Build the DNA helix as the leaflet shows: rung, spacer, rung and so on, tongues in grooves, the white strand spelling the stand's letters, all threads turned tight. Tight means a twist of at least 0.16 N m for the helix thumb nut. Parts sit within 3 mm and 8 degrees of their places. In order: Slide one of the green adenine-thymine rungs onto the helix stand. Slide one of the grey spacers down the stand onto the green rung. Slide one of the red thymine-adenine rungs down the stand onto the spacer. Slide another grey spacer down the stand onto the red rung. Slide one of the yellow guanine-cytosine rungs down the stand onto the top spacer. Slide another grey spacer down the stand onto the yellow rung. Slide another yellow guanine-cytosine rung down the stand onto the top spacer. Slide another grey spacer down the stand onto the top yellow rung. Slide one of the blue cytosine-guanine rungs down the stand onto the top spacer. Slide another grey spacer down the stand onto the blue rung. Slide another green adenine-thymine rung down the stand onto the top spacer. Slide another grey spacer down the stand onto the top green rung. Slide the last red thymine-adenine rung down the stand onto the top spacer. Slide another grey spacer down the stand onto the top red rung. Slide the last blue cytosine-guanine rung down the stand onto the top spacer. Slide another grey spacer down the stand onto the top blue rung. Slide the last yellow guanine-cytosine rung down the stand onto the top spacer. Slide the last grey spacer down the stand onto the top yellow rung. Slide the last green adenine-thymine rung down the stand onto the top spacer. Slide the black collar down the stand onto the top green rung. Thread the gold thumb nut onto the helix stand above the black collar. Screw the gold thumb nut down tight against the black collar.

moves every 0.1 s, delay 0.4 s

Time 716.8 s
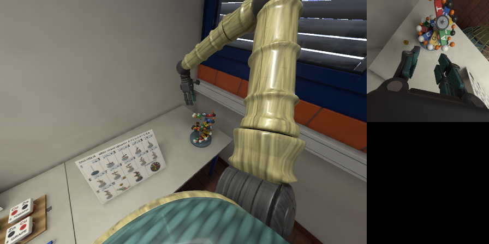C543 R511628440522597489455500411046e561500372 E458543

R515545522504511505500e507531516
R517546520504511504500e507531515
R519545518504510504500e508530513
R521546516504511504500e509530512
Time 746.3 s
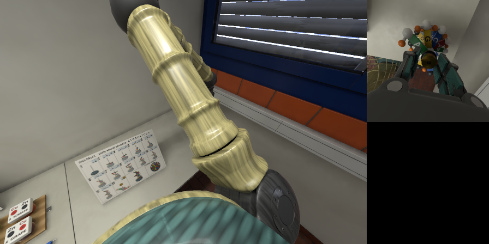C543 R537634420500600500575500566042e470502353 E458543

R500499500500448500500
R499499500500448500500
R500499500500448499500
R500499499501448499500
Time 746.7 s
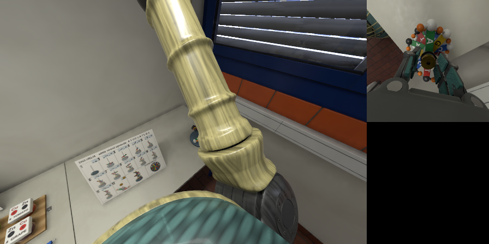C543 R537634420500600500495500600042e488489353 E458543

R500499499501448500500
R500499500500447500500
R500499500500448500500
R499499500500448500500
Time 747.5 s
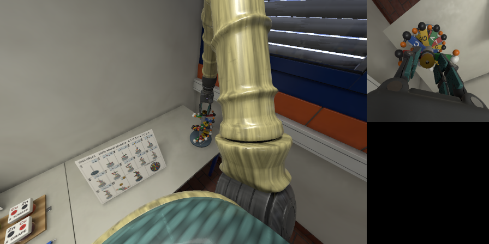C543 R537634420500600500400500493042e525477352 E458543

R500500500501461500500
R499500499500473499500
R499499499500487499500
hold
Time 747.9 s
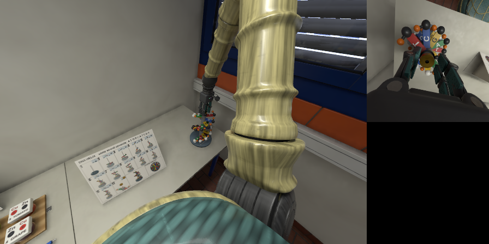C543 R537634420500600500434500425042e542477352 E458543

hold
R500500499500501500460
R500500500500500500460
R500500500500500500461
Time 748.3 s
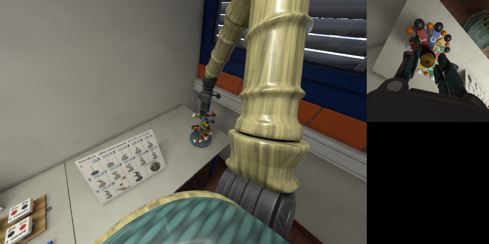C543 R537634420500600500455500411042e546477352 E458543

hold
R499499499500502500500
R499499499500509500500
R499500499500520500500
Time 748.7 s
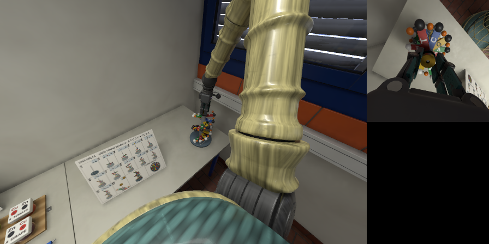C543 R537634420500600500455500411031e546477352 E458543

R499500498500535500500
R499500498500547500500
R498500498499552500500
R498500498499553500500
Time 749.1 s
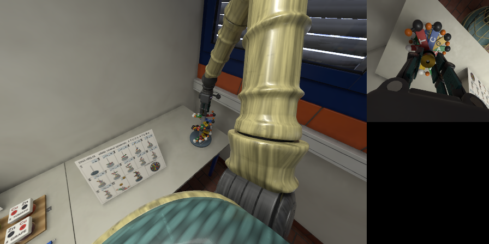C543 R537634420500600500442500419031e543477352 E458543

R498500498499553500500
R499500498499553501500
R498501498500553500500
R498501498500553500500
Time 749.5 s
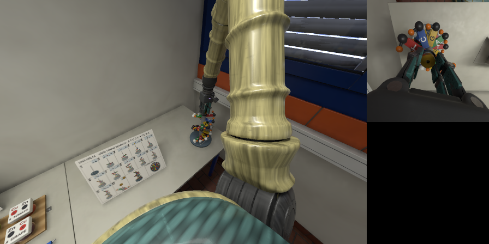C543 R537634420500600500402500480031e527477352 E458543

R498501498499553500500
R498501498499553501500
R498501498499553500500
R498501498499553500500
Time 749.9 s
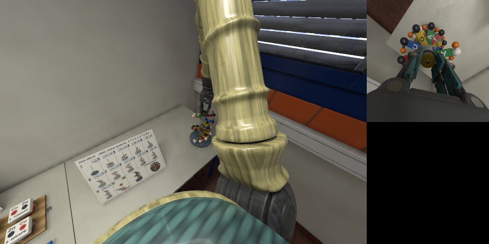C543 R537634421500600501417500556031e509480352 E458543

R498501498500553500500e455524501
R498502498499553500500
R498502498499553500500
R498502498499553500500
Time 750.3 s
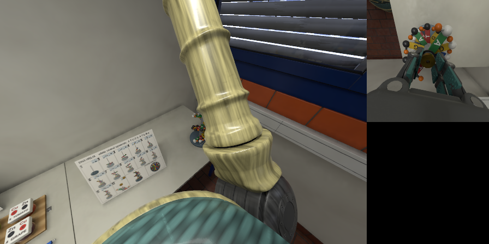C543 R538634421500600500482500598031e491487352 E458543

R498502498499553500500e465529501
R498502498499553500500
R498502498499553500500e471529501
R498502498499554501500
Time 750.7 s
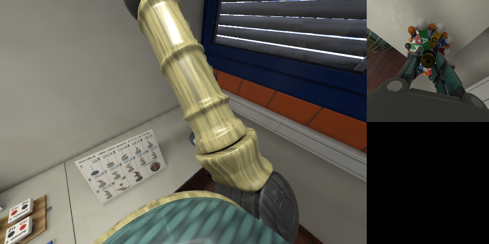C543 R538634421500600500557500582031e475498353 E458543

R498502498499553501500e476528501
R498502498499549501500
R498502498499540500500
R498502498499528500500
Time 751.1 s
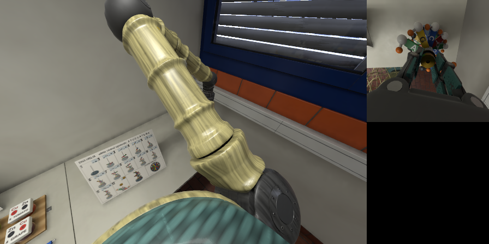C543 R538634421500600501599500516031e463509353 E458543

R498502498499514501500
hold
hold
R499499500500500500500
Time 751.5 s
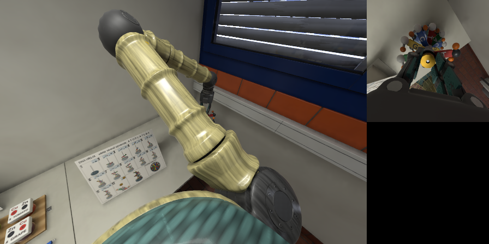C543 R538634421500600501592500461031e457516353 E458543

hold
hold
hold
R500500500
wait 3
R500500500500500500511
hold
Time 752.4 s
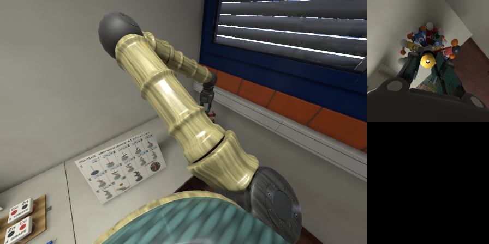C543 R538634421500600500589500454031e456517353 E458543

hold
hold
R499499499
R498500498500494500500
R498502498500486500500
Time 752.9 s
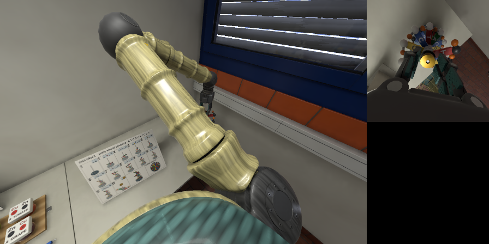C543 R538634421500600500589500454042e456517353 E458543

R499501498500471500500e509489500
R500500499500456500500
R500500499500450500500
R500499500500448500500e522476500
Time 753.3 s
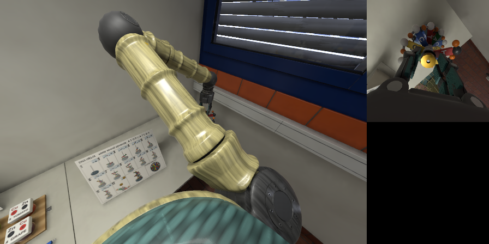C543 R537634420500600500593500463042e457516353 E458543

R500499500500447500500
R500499500500447500500e526476500
R500499500500448500500
R500499499500447500500
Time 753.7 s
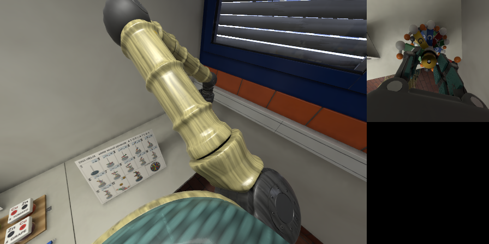C543 R537634420500600500597500524042e463509353 E458543

R499498499500447500500
R500498499501448500500e536476499
R500499500501448500500
R500499500500448500500
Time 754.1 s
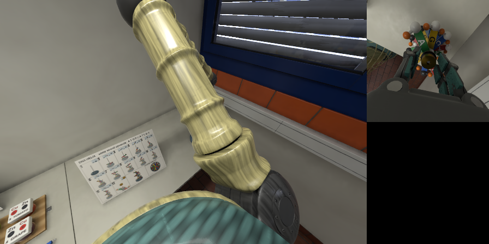C543 R537634420500600499542500591042e478496353 E458543

R500499500500448500500
R500499500500447500500
R500499499500448500500
R499499499500449500500
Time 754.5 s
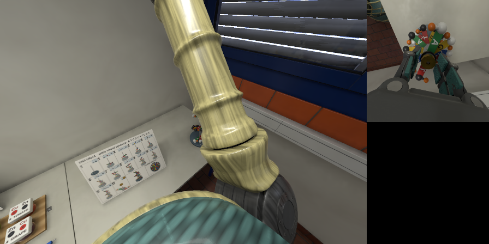C543 R537634420500600500464500593042e495486353 E458543

R499499500500448500500
R500499500501448500500
R500499499501448500500e538495499
R500499499500447500500
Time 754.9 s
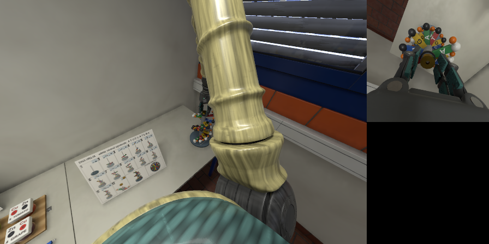C543 R537634420500600500408500540042e514479352 E458543

R500499499500447499500
R500499500501449500500
R500500500500457500500
R500500500500468500500
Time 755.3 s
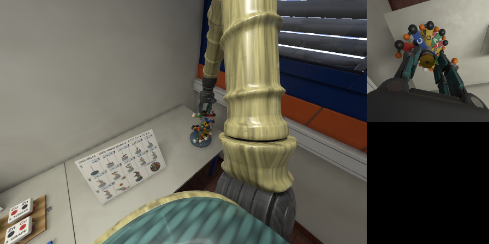C543 R537634420500600500408500462042e531477352 E458543

R499499500500482500500
hold
R499499499
R499499499500500500460
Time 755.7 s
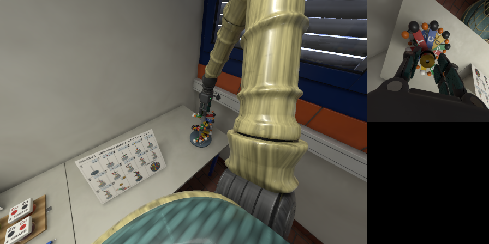C543 R537634420500600500450500414042e546477352 E458543

R500500499500500500460
R500500500501500500460
hold
R499500498500501500500
